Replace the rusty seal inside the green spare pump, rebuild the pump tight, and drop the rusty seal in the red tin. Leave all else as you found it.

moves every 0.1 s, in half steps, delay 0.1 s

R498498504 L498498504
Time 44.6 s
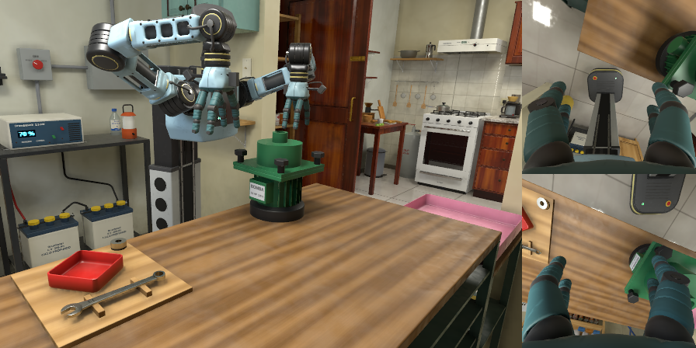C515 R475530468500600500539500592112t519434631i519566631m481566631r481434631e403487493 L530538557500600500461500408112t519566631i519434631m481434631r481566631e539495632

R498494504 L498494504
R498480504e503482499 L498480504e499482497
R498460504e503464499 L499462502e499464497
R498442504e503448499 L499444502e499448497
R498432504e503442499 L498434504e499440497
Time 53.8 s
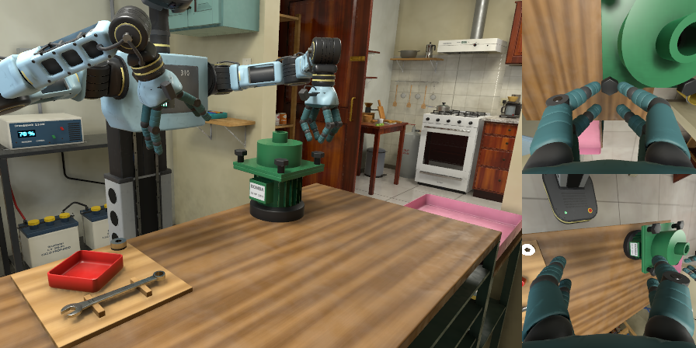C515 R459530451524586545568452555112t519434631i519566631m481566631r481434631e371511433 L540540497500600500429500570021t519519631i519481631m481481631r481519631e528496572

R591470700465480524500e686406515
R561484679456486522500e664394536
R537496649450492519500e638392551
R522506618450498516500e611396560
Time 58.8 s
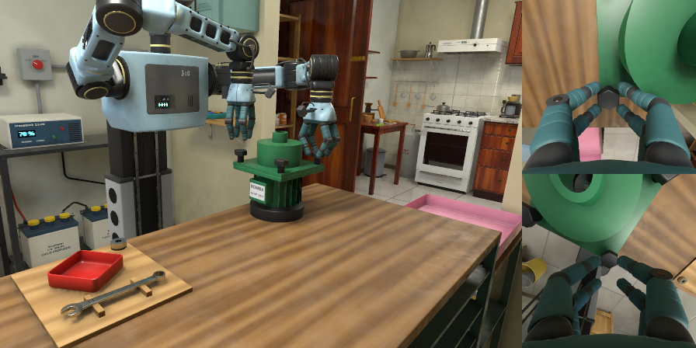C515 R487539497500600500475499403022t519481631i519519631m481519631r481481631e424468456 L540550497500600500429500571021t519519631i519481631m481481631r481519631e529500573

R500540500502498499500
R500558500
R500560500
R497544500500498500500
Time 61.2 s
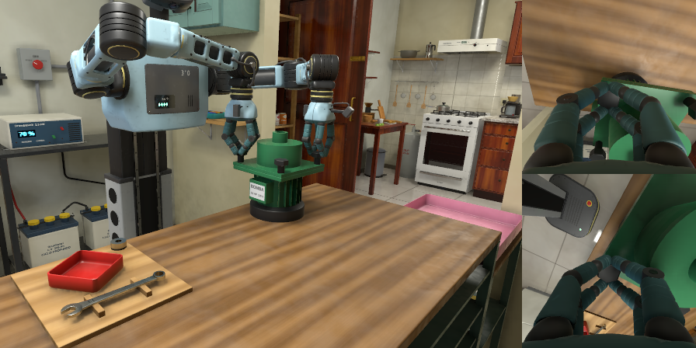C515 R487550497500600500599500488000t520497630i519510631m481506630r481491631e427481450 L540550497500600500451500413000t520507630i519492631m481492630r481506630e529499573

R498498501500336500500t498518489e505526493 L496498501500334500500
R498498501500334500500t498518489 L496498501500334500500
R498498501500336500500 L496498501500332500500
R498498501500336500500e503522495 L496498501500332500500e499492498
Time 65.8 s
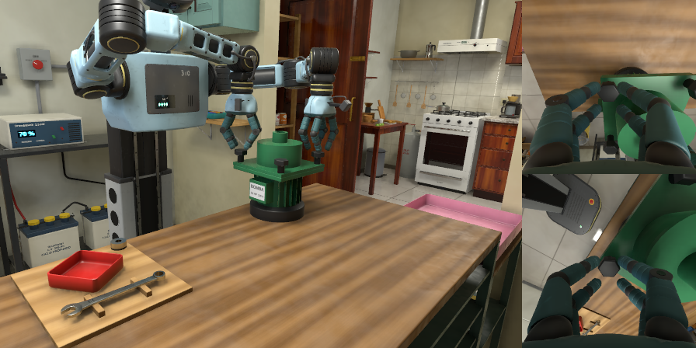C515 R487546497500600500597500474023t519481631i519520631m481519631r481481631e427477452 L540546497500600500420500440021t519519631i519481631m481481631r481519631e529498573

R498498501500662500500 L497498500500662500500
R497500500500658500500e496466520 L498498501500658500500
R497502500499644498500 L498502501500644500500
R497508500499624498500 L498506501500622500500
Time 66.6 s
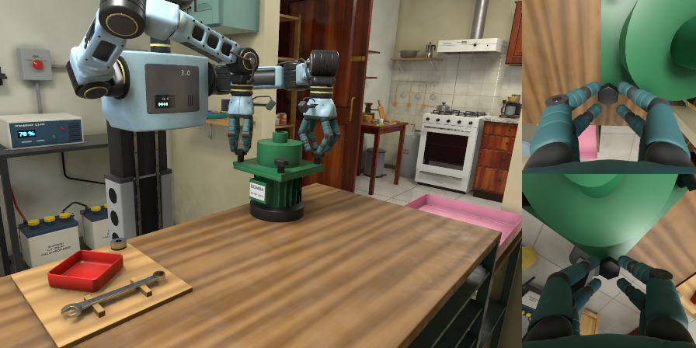C515 R487548497500600500490500401023t519481631i519520631m481519631r481481631e426469457 L540548497500600500428500569021t519518631i519481631m481481631r481519631e529500573

hold
hold
hold
R497500500500502500500t500505500i500494500m500495500r500505500 L498500501500498500500t500495500i500505500m500506500r500496500
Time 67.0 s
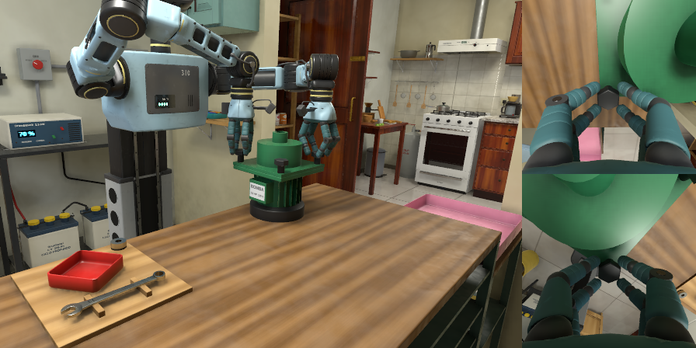C515 R487550497500600500487500401023t519481631i519520631m481519631r481481631e427470457 L540549497500600500430500571021t519518631i519481631m481481631r481519631e529501573

R497500500500504500500 L498500501500496500500
R497500500500506500500t500505500m500495500r500505500 L498500501500494500500t500495500i500505500
R498498501500502500500t500505500i500494500m500495500r500505500 L497498500499486498500t500495500i500505500m500506499r500496500
R498498501500474500500t500505500i500494500m500495500r500505500e502504499 L496498501499448498500t500495500i500505500m500506499r500496500
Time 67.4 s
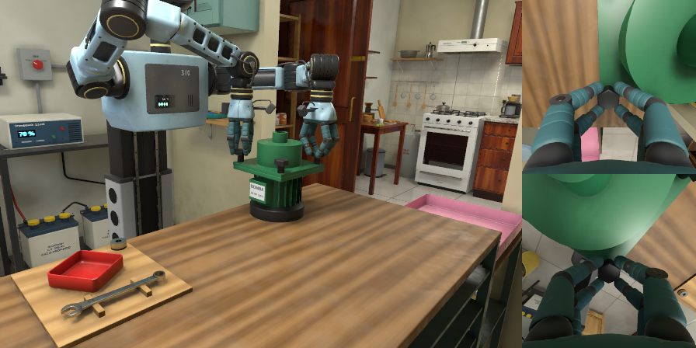C515 R487550497500600500485500401013t519486631i519514631m481515631r481485631e427470457 L540550497500600500428500570012t519513631i519485631m481486632r481516631e529501573

R497498503500438500500t500505500i500494500m500495500r500505500 L496498501500404500500t500495500i500505500m500503500e499494498
R496498501502398499500t500505500i500499500m500495500r500505500 L496498501500366500500t500495500i500505500m500501500r500496500
R496498501502368499500t500506500m500494500r500501500e502530480 L494498500500346500500t500501500i500506500r500496501
R497500500502350499500t500506500i500499499 L497498500500338500500i500507499m500500499r500496500
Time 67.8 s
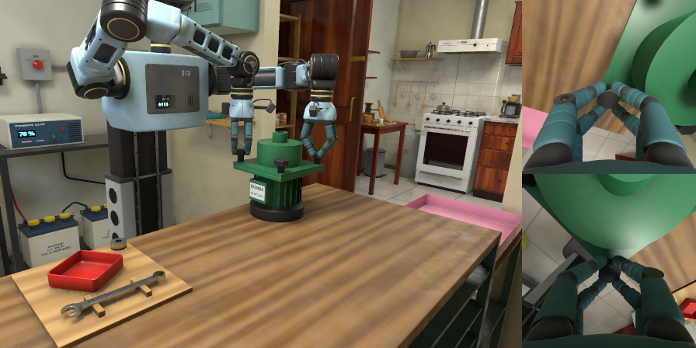C515 R487549497500600500519500402006t519490632i519512632m481512632r481489632e427471456 L540549497500600500404500528005t519509632i519488632m481488632r481512631e529500573

R497500500499342498500t500503499i500496499r500502499 L498498501500336500500i500507499r500495500
R498500501499338498500t499509495i500484493m500486493r500515494e506536482 L497500503500334500500r500494499
R498500501500338500500t499516491i500473486m500476486r500526487 L497500503500334500500
R498500501500338500500t499521487i500466479m500469479r500532480e504532486 L497500503500332500500t500491496i500515493m500513495r500488494
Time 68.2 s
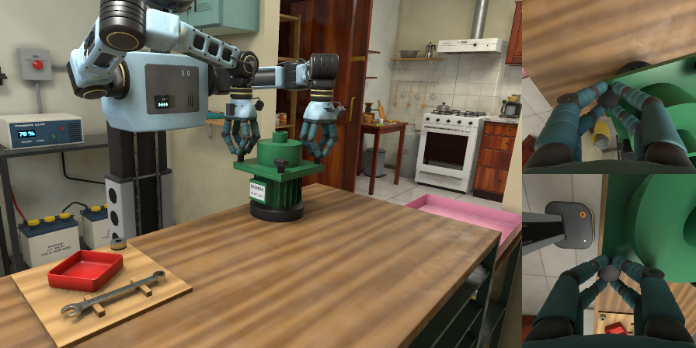C515 R487549497500600500586500448002t519493631i519511632m481509632r481490631e427476453 L540549497500600500417500444005t519511631i519490633m481487631r481510632e529500573

R498498501500338500500i500469480 L497500503500334500500t500484492i500526485m500524488r500477487
R497498503500336500500m500472481e504528489 L494500502500334500500t500479488i500533477m500531481r500469479e499494496
R497498503500336500500t499517490 L494498502500334500500t499481489m500528483r500470480
R497498503500336500500 L496498501500334500500m500526485r500472482
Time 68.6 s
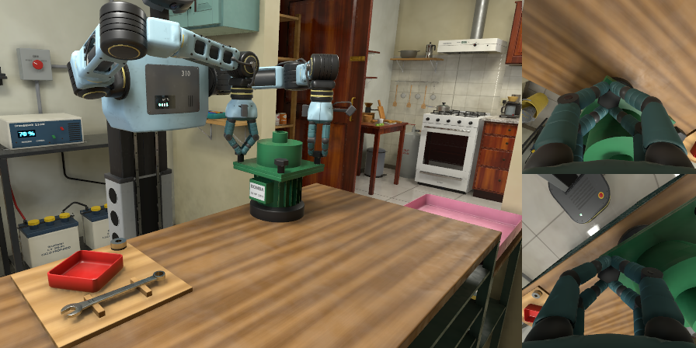C515 R487550497500600500595500533000t520496629i519509631m481506630r481492631e427481450 L540549497500600500492500400000t520508629i519493631m481492630r481507630e529500573

R497498503500338500500e504526492 L496496501500332500500t499482491i500531479m500525485
R497498503500338500500 L496496501500332500500
R497498503500338500500 L496496501500332500500
R496498501500338500500e503522495 L496496501499334498500
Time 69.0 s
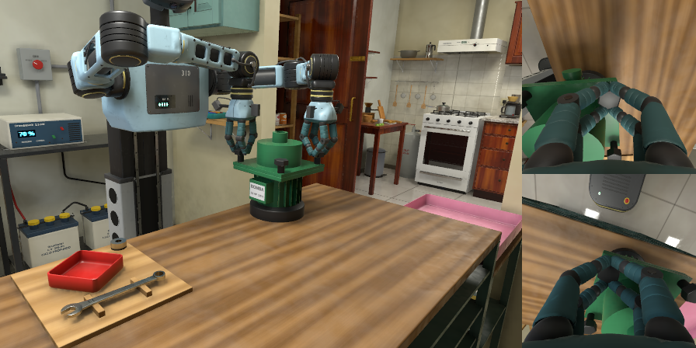C515 R487550497500600500536500593000t520497629i519509631m481506630r481492631e428485449 L540549497500600500573500432000t520508630i519493631m481492630r481507630e529499573

R496498501500338500500 L496496501499334498500
R496498501500338500500 L496498501500334500500
R496498501500338500500e503518497 L496498501498334501500
R496498501500338500500 L496496501498334501500e499494498
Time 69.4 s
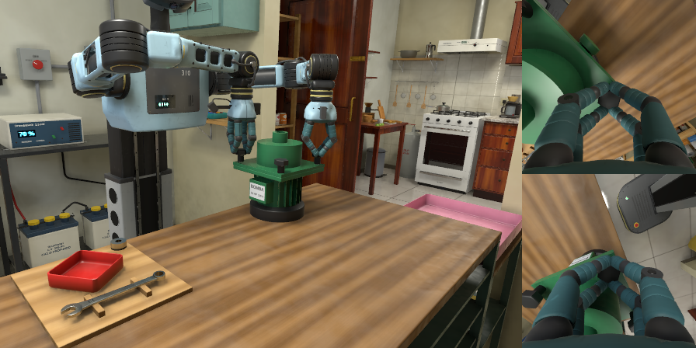C515 R487550497500600500452500587000t520497629i519509631m481506630r481492631e428489448 L540549497500600500599500514000t520508630i519493631m481492630r481507630e529499573

R497498500500336500500 L496496501500334500500
R497498500499336498500 L496496501500336500500
R497498500499340498500 L494496502500346500500
R497498500499354498500e503512500 L494498502499388498500
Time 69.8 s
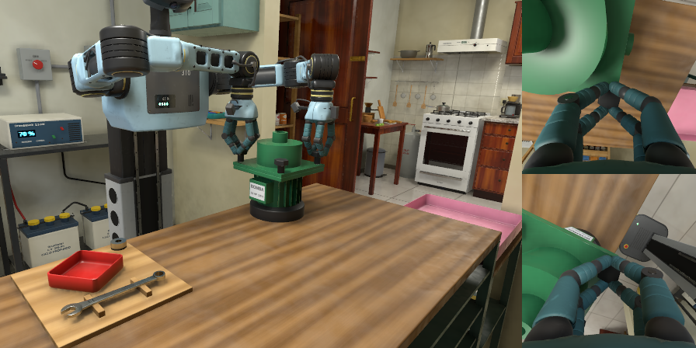C515 R487550497500600501402500519000t520497629i519509631m481506630r481492631e429491447 L540549497500600500552500586000t520507630i519493631m481492630r481507630e529498573

R497498500499376498500
R497498500500416500500
L494498502500492500500
hold
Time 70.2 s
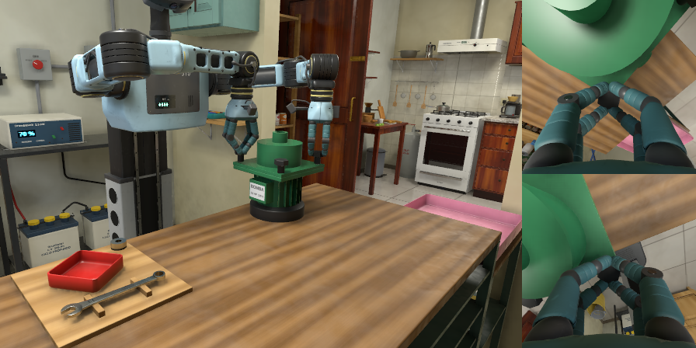C515 R487549497500600500410500457000t520497629i519509631m481506630r481492631e429493447 L540549497500600500516500599000t520507629i519493631m481492630r481507630e529498573

R497498500499494498500
hold
hold
R497488500t499516490i500471481m500474482r500529481 L494488502t499487494i501524485m501519490r501478487
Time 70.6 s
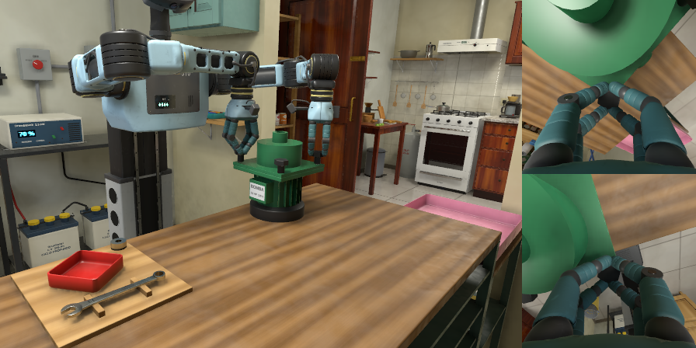C515 R487549497500600500412500453000t520497629i519509631m481506630r481492631e429494447 L540549497500600500515500599000t520507629i519493631m481492630r481506630e529498573

R497480500500506500500t499509495i500479488m500482489r500521488 L494478502500506500500t500496498i500509496m500507497r500492496
R497474500500532500500t499495499i500496496m500499497r500503496 L494474502500532500500t500501500i500499500m500499500r500501500
R497470500499566498500t499485502i500509500m500512501r500491500 L494470502499566498500t500503500i500497500m500497500r500503500
R496470501499606498500t499484502i500511500m500513501r500488500e498476504 L494472502499604498500t500505500i500496499m500495500r500505500
R496484501499634498500t499487502m500513501r500488501e498478504 L496488501502632499500t499509501i500489499m500491500r500511500
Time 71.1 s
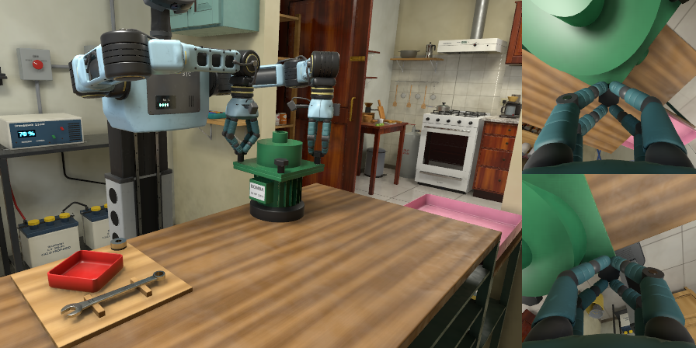C515 R487547497499600500407500464001t520492629i519509630m481508630r481491630e429493447 L540547497500600500528500596001t520508630i519491632m481491630r481508630e529497574

R500498500500652500500t499495501i500506501m500507501r500493501e498480504 L499498498502650499500t499508501m500492501
R502500499500658500500m500502500r500498500 L500502497502658499500t499506501i500493500
R500500500500660500500t500501500 L499500498500662500500
R497498503500662500500e495478504 L497498503500662500500
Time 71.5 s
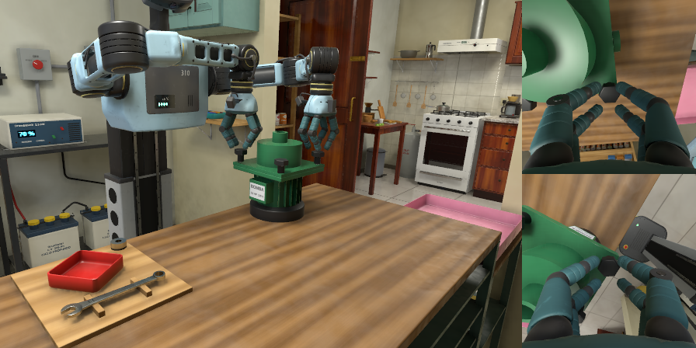C515 R487546497500600500407500537023t519480631i519519631m481520631r481481631e428489448 L540545497500600500585500552019t519517631i519482631m481483631r481517630e529497573

R496498501500662500500 L497498503500662500500t500501500
R496498501500662500500 L497498503502662499500m500499500r500501501
R497498500500662500500e497476505 L497500500500662497500e496498495
R497500500500662500500 L497500500500662497500
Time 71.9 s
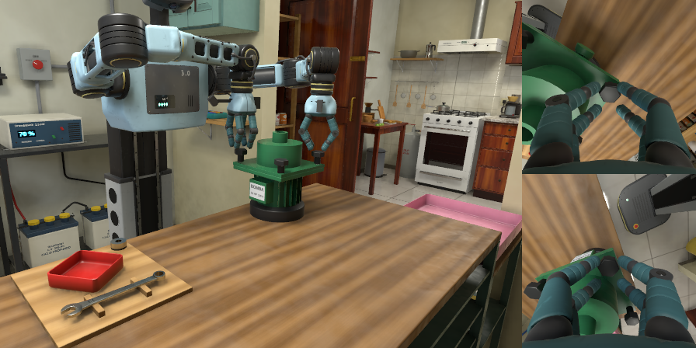C515 R487545497500600500468500595023t519481631i519519631m481520631r481481631e428486449 L540545498500600500595500468021t519519631i519481631m481482631r481519631e529498573

R497498500500662500500 L497498500500662500500
R497500500500662500500e496474508 L497498503500662500500
R498498501500662500500 L496498501500662500500
R498500501500662500500e495466512 L497498500500662500500
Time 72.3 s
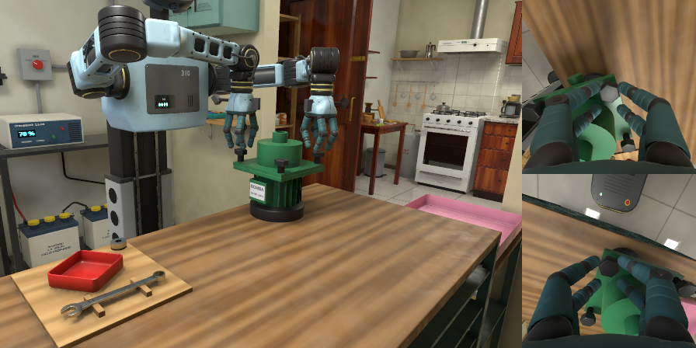C515 R487546497500600500552500585023t519481631i519519631m481520631r481481631e427482450 L540545497500600500537500407021t519519631i519481631m481481631r481520631e529498573

R498498501500662500500 L497498500500662500500
R497498500500662500500 L498498501500662500500
R496498501500662500500e496470514 L497500503499662498500
R496498501499662498500 L497500503499662498500
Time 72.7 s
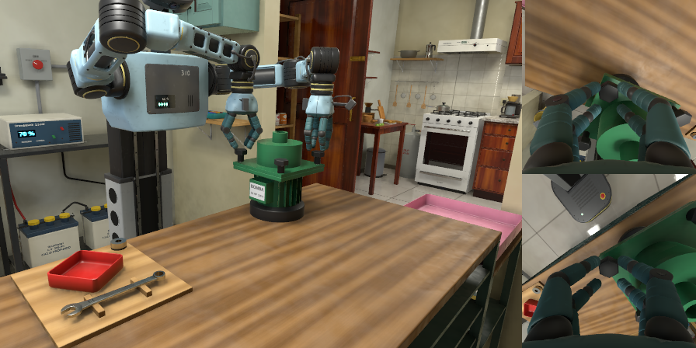C515 R487546497499600500599501515023t519481631i519519631m481520631r481481631e427477452 L540545497500600500452500412021t519519631i519481631m481481631r481520631e529498573

R497498500499662498500e496464520 L497498500499662498500
R497500500500662500500 L497498500500662500500
R497500500500662500500e494464524 L497498500502662499500
R497500500500660500500 L497500500502658499500
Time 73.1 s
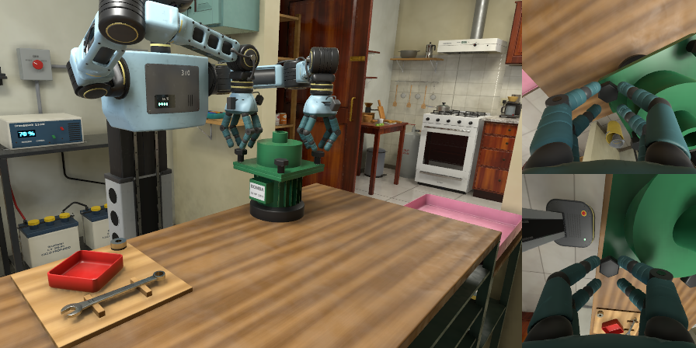C515 R487545497500600500575500434023t519481631i519519631m481520631r481481631e426472455 L540545497500600500402500480021t519519631i519481631m481481631r481520631e529499573

R497502500500646500500 L498502501500644500500
R497506500499624498500 L497506503500622500500
R497516503499584498500e503484516 L497516503500584500500
R496522501e506494510 L497522500
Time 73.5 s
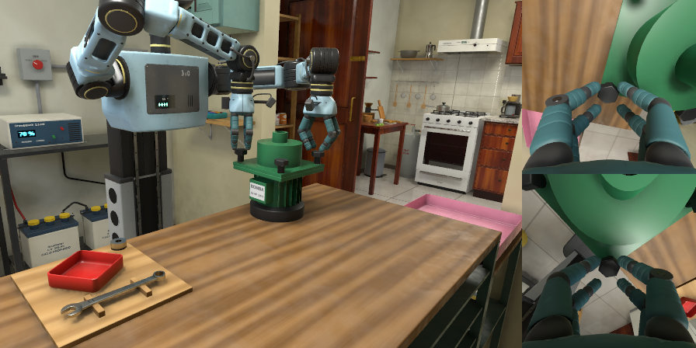C515 R487546497500600500504500400023t519481631i519519631m481520631r481481631e425467458 L540546497500600500417500556021t519519631i519481631m481481631r481520631e529500573

R496520501e507500505 L497520500
Re504504502 L497512500500506500500
hold
hold
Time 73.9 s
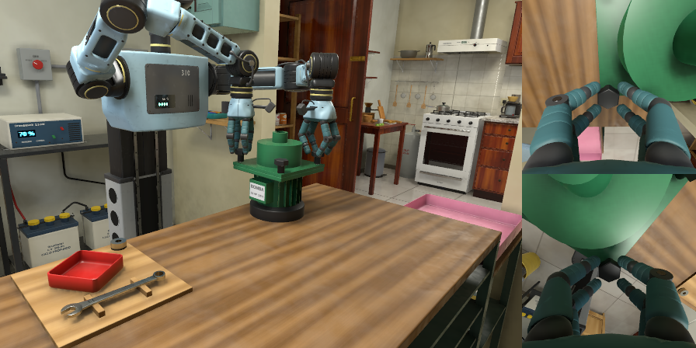C515 R487549497500600500484500401023t519481631i519519631m481520631r481481631e426466459 L540549497500600500430500571021t519519631i519481631m481481631r481520631e529501573

hold
hold
Rt500505500i500495500m500495500r500504500 Lt500496500i500505500m500505500r500494500
R500500500500502500500 L497498500500502500500
R498500501500504500500t500505500i500495500 Lt500496500i500505500r500494500
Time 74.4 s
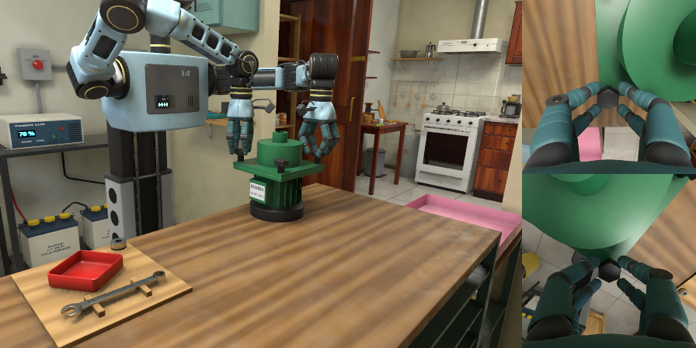C515 R487549497500600500485500401021t519482631i519519631m481519631r481481631e426466460 L540549497500600500430500572020t519518631i519481631m481481631r481519631e529501573

R497500500500498500500t500505500i500495500m500495500r500504500 L497498500500498500500t500496500i500505500m500505500r500494500
R497498500500472500500t500505500i500495500m500495500r500504500 L498498501500470500500t500496500i500505500m500505500r500494500
R497498500500436500500t500505500i500495500r500504500 L497498500500436500500t500496500i500505500m500505500r500494500
R497498500500398500500t500505500i500499500m500495500r500504500e503526479 L496498501500396500500t500496500i500505500m500499500r500494499
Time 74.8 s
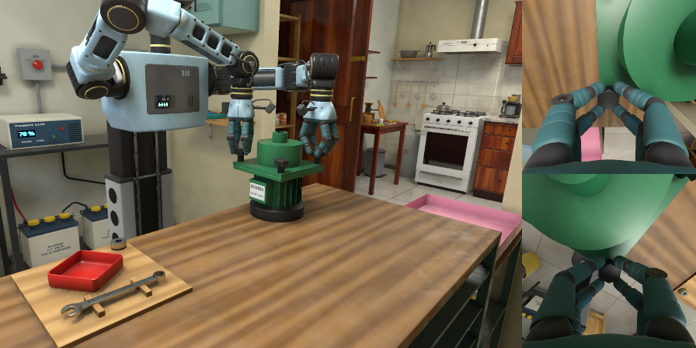C515 R487549497500600500486500401009t519488631i519513631m481513631r481486631e426466459 L540549497500600500429500570009t519513631i519488631m481487631r481512632e529501573

R497498500502368499500t500505500m500495500r500504501 L496500501500368500500t500496500i500505500m500499500r500493499
R497498500502350499500t500506500m500495500r500504501e503534476 L496500501500350500500t500501500i500506499e499492498
R497500500500342500500m500494499r500499500 L497500500500342500500t500497499i500507497m500508497r500493497
R498500501500340500500t499505497i500492497m500493497r500507497 L498500501500338500500t500489495i500519490m500521491r500483491
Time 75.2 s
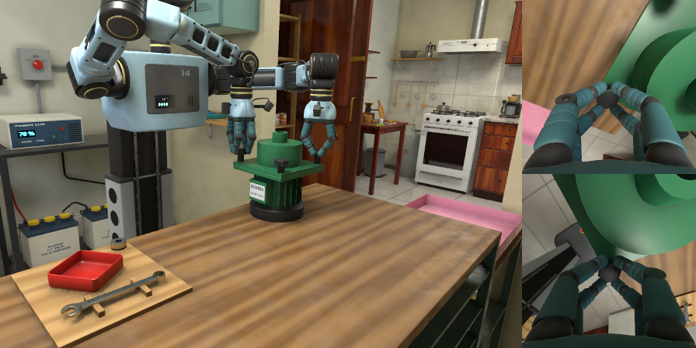C515 R487549497500600500546500411006t519492632i519514632m481510632r481489632e426471456 L540549497500600500401500516004t519510631i519490632m481486632r481509632e529501573

R498500501500338500500t499512493i500479491m500481490r500518491e506538479 L498500501500338500500t500482490i500529482m500530483r500473482
R498500501500338500500t499519488i500469483m500472482r500529483 L497498503500336500500t500481489i500531479m500531481r500469479
R498498501500338500500t499520488i500469481m500470480r500530481e505532485 L496498501500338500500t499482490i500530480m500528483r500471481
R497498503500338500500 L496496501500336500500
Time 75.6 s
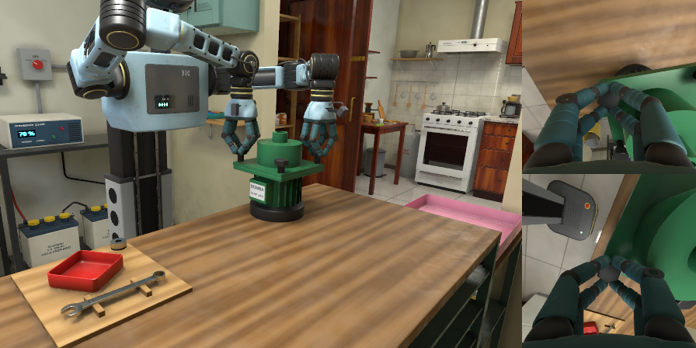C515 R487549497500600500597500478000t520495630i519510631m481507630r481491631e427476452 L540549497500600500424500435000t520507629i519492631m481491630r481506630e529500573

R497498503500338500500m500473482e504528489 L496496501500338500500
R497498503500338500500 L496496501500338500500
R497498503500338500500 L496496501500338500500
R496498501500338500500e502526490 L496496501500336500500
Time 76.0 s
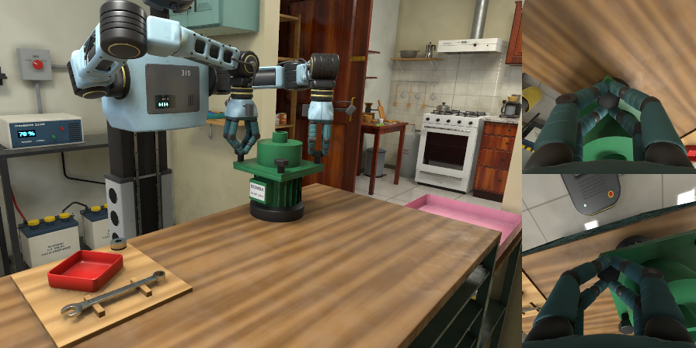C515 R487549497500600500580500560000t520497629i519509630m481505630r481491630e427481450 L540549497500600500501500400000t520507629i519492631m481492630r481506630e529500573

R496498501500338500500 L494496502500336500500
R496498501500338500500 L494496502500336500500
R496498501500340500500e503522495 L494496502500338500500
R496498501500340500500 L494496502500338500500
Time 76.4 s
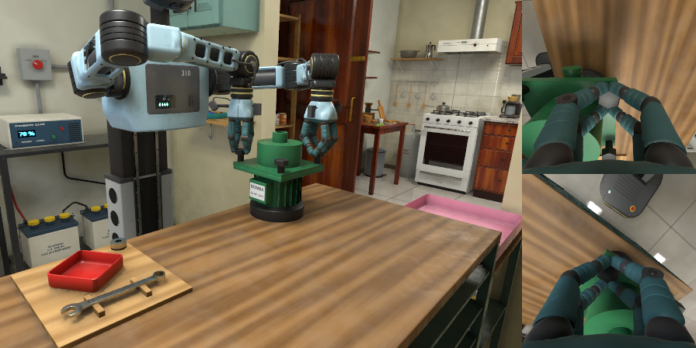C515 R487549497500600500506500600000t520497629i519509630m481505630r481491630e428485449 L540549497500600500578500437000t520507629i519492630m481492630r481506630e529500573

R496498501500338500500 L494496502500338500500
R496498501500338500500e505522496 L494496502500338500500
R497496500499338498500 L494496502500338500500
R497496500499338498500 L494496502500338500500
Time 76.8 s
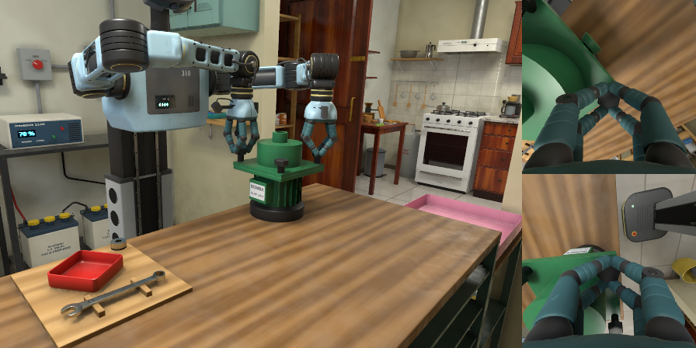C515 R487549497500600501428499569000t520497629i519509630m481505630r481491630e428489448 L540549497500600500598500519000t520507629i519493630m481492630r481506630e529499573

R497496500499340498500e503516497 L494496502500340500500e496492495
R497498500499354498500 L494496502498354501500
R497498500499376498500 L494496502498376501500
R497498500500416500500 L494496502498416501500
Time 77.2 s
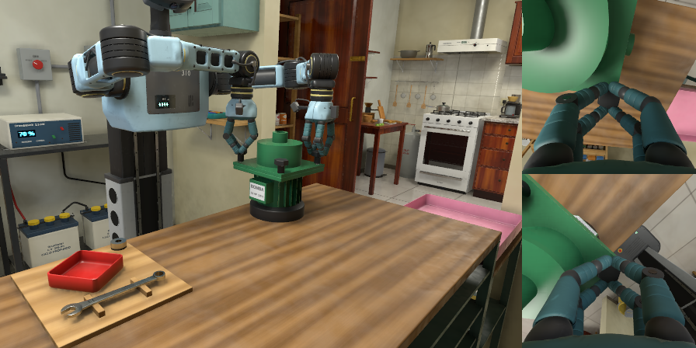C515 R487549497500600500400500491000t520497629i519509631m481505630r481492630e429492447 L540549497501600500550500586000t520507629i519493630m481492630r481506630e529499573

L494496500500452500500
hold
hold
Li501530480m501526484r501472482
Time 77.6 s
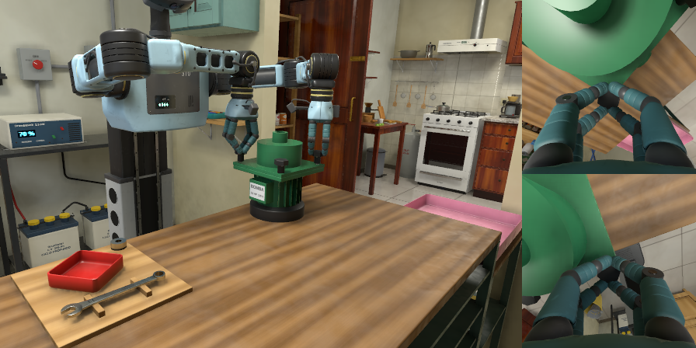C515 R487549497499600500410499456000t520497629i519509630m481505630r481492630e429493447 L540549497500600500516500599000t520507629i519493630m481492630r481506630e529498573

hold
R497496500t499516491i500472482m500474483r500528482 Lt499487493i501523486m501520489r501478487
R497488500t499509494i500480488m500483489r500520488 L494488502t500496498i500508496m500507497r500492496
R497478500499508498500t499495500i500496497m500500498r500503497 L494478502500508500500t500501500i500499500m500499500r500501500
R498474501499542498500t499485502i500508500m500512501r500491500e497478503 L494474502500542500500t500503500i500497500m500497500r500503500
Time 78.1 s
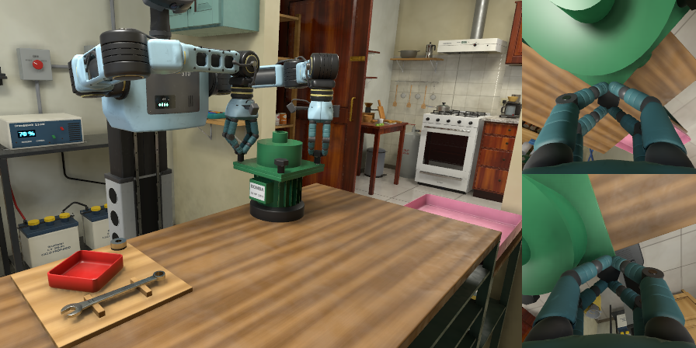C515 R487549497499600500410499455000t520497629i519509630m481505630r481491630e429493447 L540549497500600500515500599000t520507629i519492630m481491630r481506630e529498573

R498470501499582498500t499484502i500510500m500514501r500489500e498476504 L493470501500584500500t500505500i500496500m500496500r500505500
R496476501499622498500t499486502i500511501m500514501r500488501e495472504 L494478502500622500500t499510501i500490500m500491500r500511500
R497492500500646500500t499495501i500506501m500507501r500494501e498480504 L497492500502646499500i500491500m500492500r500510500
R499498498500660500500m500502500e494478502 L502500499502658499500t499506501i500494500
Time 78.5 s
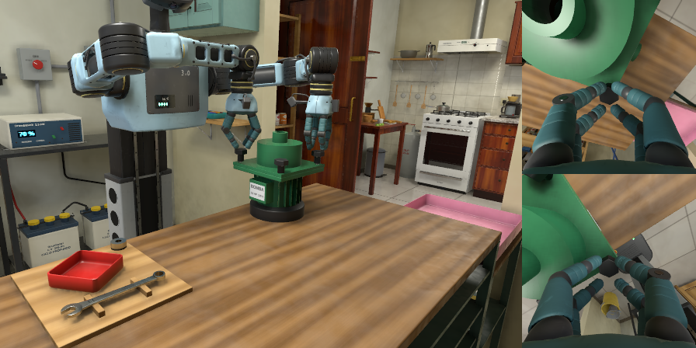C515 R487545497500600500401500487020t519481631i519517630m481518631r481482630e428490448 L539545498500600500547500588009t520512630i519487631m481487630r481512631e529497573

R500500500500664500500m500499500r500501500 L499500498502664499500m500497501
R498498501500666500500i500499500r500501500 L497500500500666500500
R497498503500666500500e497478505 L496498501500666500500
R496498501500666500500 L497498503500666500500
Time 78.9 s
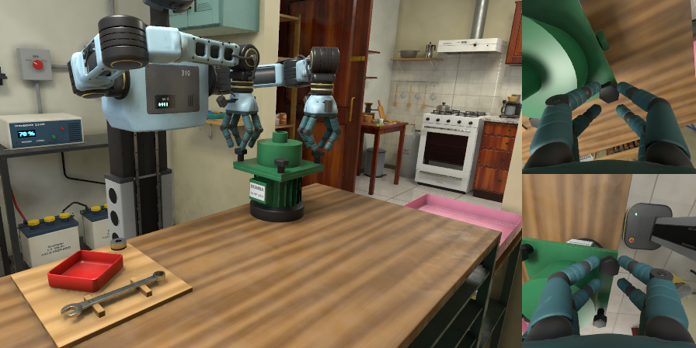C515 R487545497500600500426500567023t519480631i519520631m481520631r481480631e428487448 L540545497500600500597500523021t519518631i519481631m481481631r481519631e529497573

R497500500500666500500e496472508 L497498503502666499500
R497498500500666500500 L498498501502666499500
R497498500500666500500 L497498500500666500500
R496498501500666500500e495472510 L497498500500666500500
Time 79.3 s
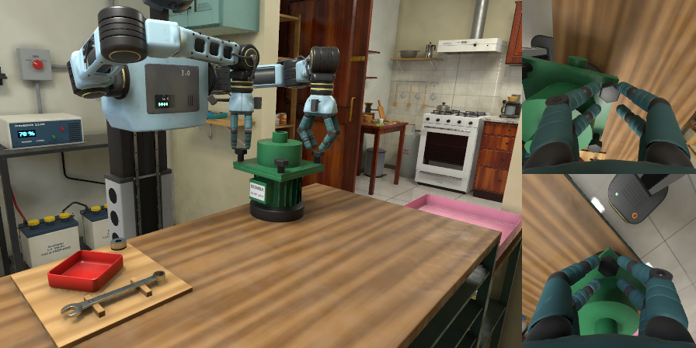C515 R487545497500600500506500600023t519480631i519519631m481519631r481481631e427483450 L540545498500600500579500438021t519518631i519481631m481481631r481519631e529498573

R497500500500666500500 L496498501500666500500
R498498501500666500500e496468514 L496498501499666498500
R498498501500666500500 L497498503499666498500
R498498501500666500500e496466517 L498500501500666500500
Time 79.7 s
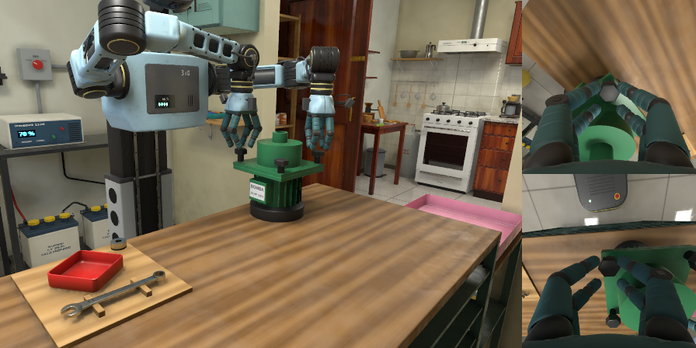C515 R487545497499600500581500558023t519480631i519519631m481519631r481481631e427478451 L540545497500600500501500400021t519518631i519481631m481481631r481519631e529499573

R497500500500666500500 L498500501500666500500
R497502500499658498500e496466520 L497502500500658500500
R497508500499642498500 L497506500500642500500
R496516501500600500500 L497516500500600500500
